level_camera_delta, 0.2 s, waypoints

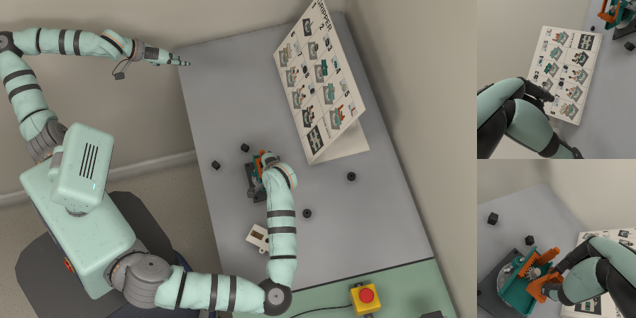R -36 1700 796, 1 100 5, -18 -5 98, 1, tips 12 31 104, 13 51 105, 6 37 55. L -310 1615 1116, 32 89 33, -94 26 22, 61, tips 13 11 103, 13 -89 104, 5 -37 63. Base. Camera 1838, -6 89 44, 100 7 0

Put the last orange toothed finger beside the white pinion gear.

R498503500500494499499t501506498i501493498m500500500 L500500500500500500499t500500500i500500500m500500500 B500500500
